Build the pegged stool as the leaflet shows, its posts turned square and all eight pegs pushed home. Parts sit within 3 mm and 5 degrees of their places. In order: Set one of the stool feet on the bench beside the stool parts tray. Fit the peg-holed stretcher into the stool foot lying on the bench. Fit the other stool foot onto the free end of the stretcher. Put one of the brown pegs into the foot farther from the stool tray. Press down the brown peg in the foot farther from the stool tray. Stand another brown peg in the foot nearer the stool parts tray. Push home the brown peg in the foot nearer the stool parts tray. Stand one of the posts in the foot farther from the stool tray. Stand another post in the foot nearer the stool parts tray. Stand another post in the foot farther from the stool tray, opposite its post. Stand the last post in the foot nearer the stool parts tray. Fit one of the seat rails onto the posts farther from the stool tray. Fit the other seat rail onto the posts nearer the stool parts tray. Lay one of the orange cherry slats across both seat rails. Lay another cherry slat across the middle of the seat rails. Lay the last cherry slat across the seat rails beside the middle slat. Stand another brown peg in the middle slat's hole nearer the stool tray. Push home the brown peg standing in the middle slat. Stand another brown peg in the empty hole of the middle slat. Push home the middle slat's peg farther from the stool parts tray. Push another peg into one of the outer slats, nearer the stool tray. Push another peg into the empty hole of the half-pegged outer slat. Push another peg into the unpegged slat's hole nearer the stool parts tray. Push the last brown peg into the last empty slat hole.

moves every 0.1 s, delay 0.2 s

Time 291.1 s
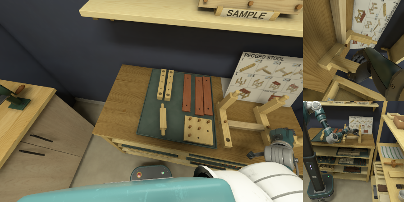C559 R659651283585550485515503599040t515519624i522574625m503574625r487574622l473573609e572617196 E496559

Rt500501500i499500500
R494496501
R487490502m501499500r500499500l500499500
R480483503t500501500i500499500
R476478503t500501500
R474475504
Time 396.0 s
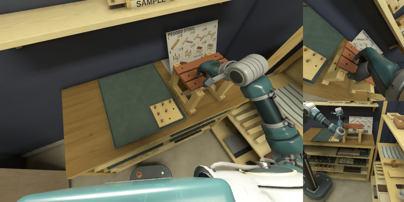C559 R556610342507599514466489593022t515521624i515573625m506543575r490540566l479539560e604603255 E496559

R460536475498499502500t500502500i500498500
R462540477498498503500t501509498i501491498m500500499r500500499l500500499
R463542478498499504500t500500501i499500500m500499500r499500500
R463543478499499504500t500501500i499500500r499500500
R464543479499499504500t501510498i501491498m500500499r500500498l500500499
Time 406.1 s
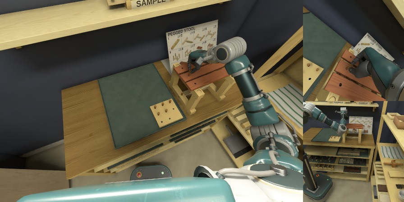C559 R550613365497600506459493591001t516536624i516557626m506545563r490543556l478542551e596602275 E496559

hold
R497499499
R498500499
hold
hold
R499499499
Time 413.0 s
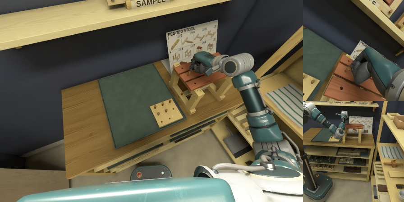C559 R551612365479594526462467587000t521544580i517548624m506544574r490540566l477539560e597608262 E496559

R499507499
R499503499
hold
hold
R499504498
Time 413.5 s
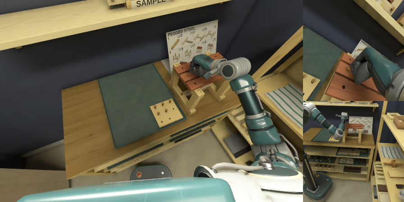C559 R551616365479594526462467587000t521544580i517548624m506544574r490540566l477539560e597610260 E496559

R499508498
R499511498
R499509499
R499511499500500500500
R499514499
hold
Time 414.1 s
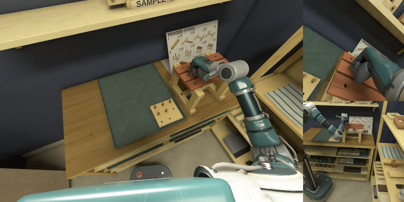C559 R551618365479594527462466586000t521544580i517548625m506544574r490540566l477539560e596611259 E496559

hold
hold
R498506500
R498498500i500498499
R498494501
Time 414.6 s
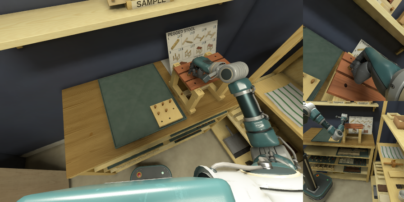C559 R551619366478593529463465586000t521544580i517549625m506544574r490540566l477539560e596611260 E496559

R498490500i500497499
R498488498i500499500
R499488497i500501500
R499490498
R499491499
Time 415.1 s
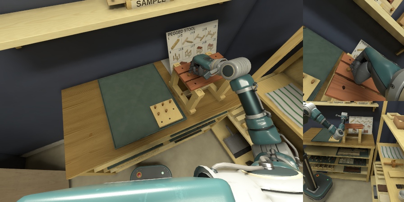C559 R550615365479594527462467587000t521544580i517547624m506544574r490540566l477539560e597610260 E496559

R499494499
R499497499i500502501
hold
hold
Rt500501502i499504501
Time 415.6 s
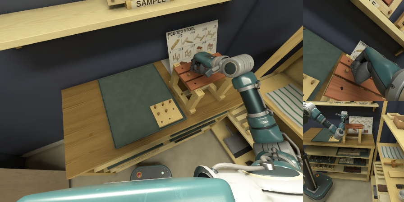C559 R551612365479594527462467586000t521544580i518546624m506544574r490540566l477539560e598608261 E496559

Rt499498518i497517504
Rt497481538i497538504l501500500
Rt495458541i498547501
Rt496448525i500542496
Rt498462507
Rt499481498
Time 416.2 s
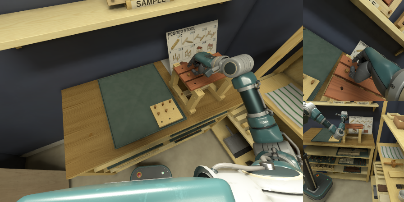C559 R551612365479594527462467586019t518528617i515581629m506544574r490540566l478539560e597608261 E496559

Rt499493498i500504499
hold
R495499494500500499500t500508501i500494502
R487498487499500496500t500514501i500489501
R477500476497501493500t500515501i500488501
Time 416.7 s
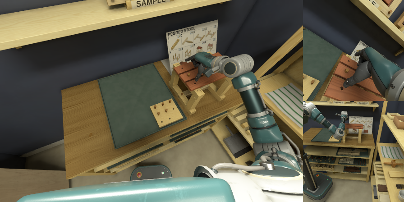C559 R551612365479594527462467586071t515489623i515605624m506544574r490540566l478539560e597608261 E496559

R468504467496501491500t500511500i500490500
R463513462495501490500t500511500i500490500e491510496
R463523463494501491500t500513500i500489500
R468533467494502493500t500512500i500490500
R474542472494502495500t500510500i500490500
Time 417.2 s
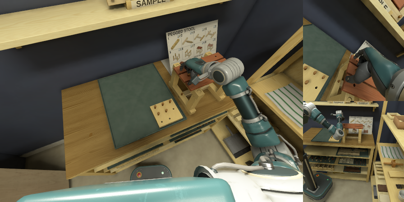C559 R540615353490597522460476588044t515507625i515588626m506544574r490540566l478539560e596610260 E496559

R479548477495501497500t500509500i500488500
R482551481495501499500t500508500i500488500
R484552484496501500500t500502499i500495499
R486550486496501500500t501514497i501485496m500500498r500500498l501501498
R489543489497501500500t500503500i500498500m501500500r500500499l501501500
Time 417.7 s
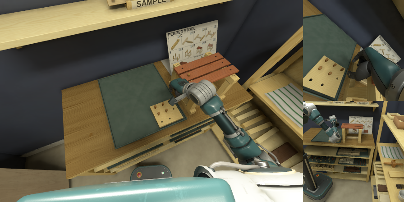C559 R528636341498599513461487591019t515523625i515571626m506543574r490540566l478539560e589619253 E496559

R492532492498501500500t501508498i501491498m500500499r500500499l501500499
R495520495499501500500t499496501i499505501m500500501r500500501l500500501
R497509497i499503501
hold
Rt500498501
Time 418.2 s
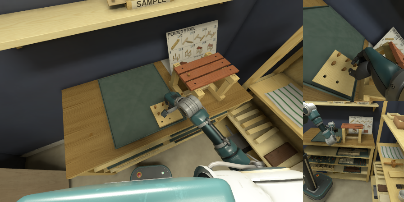C559 R523655336498600508463492593006t516531623i516561624m506543573r490540565l479539559e584624245 E496559

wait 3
R498508499499499500500
R498516499
R498520499499499501500
R498519498
R498516498
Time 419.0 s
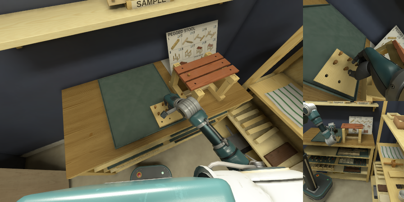C559 R523659336498600507463493592013t515527625i515566626m506543574r490540566l479539560e583624245 E496559

R498512498
R499506499
hold
hold
Rt500504500i500496500
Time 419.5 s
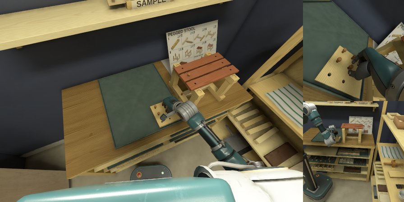C559 R523666336497600506462493592013t515527625i515566626m506543574r490540566l479539560e582625243 E496559

Rt500506500i500494500
Rt500506500
Rt500506500i501494500
R499500499t500505500i501494500
Rt500501500i500497500
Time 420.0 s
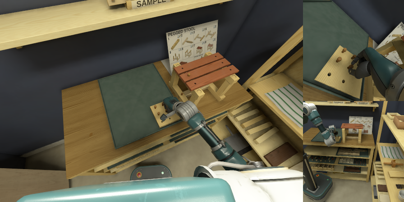C559 R523666336497600506462493592005t515533625i515561626m506543574r490540566l479539560e582625243 E496559

Rt501513495i502487495m500500499r500500499l500500499
Rt503525489i505476488m500500497r500500497l501500497
Rt504534483i506469482
Rt504533484i506470483m500500497r500500497
Ri506469484m500500497r500500497l501500498
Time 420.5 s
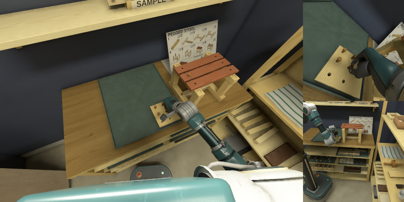C559 R523666336497600506462493592001t515535624i516557625m506544572r490540564l479539558e582625243 E496559

Rm500500497l501500498
Rm500500497r500500497l500500498
Rt505531485i506468483m500500497r500500497l500500498
R499494499
R499484499m500500497r500501497l500501498
